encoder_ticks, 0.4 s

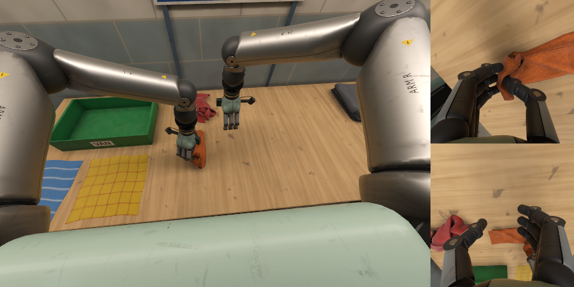R joints 107 19 -116 89 -70 16 -22, 569 -108 145, 0 -1 -100, -100 -2 0, 55, tips 0 -37 145, 23 36 147, 0 35 147, -23 36 147. L joints 102 15 -118 104 -69 14 -33, 443 82 79, -15 9 -98, 86 -48 -17, 4, tips 0 8 142, 23 -7 145, 0 -14 147, -23 -7 144. Torso joints 737. Base. Head -5 57. Camera 126 -6 650, 54 -5 -84, -9 -100 0
3270,2266,723,3064,1252,2232,1799,55,0,-37,145,23,36,147,0,35,147,-23,36,147,3207,2224,709,3226,1258,2202,1669,4,0,8,142,23,-7,145,0,-14,147,-23,-7,144,737,0,0,2048,1991,2696

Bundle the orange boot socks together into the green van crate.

3271,2267,724,3065,1252,2232,1800,55,0,-38,145,23,36,147,0,35,147,-23,35,147,3196,2153,690,3047,1230,2340,1690,1,0,2,139,23,-6,144,0,-6,144,-23,-6,144,737,0,0,2048,1993,2696
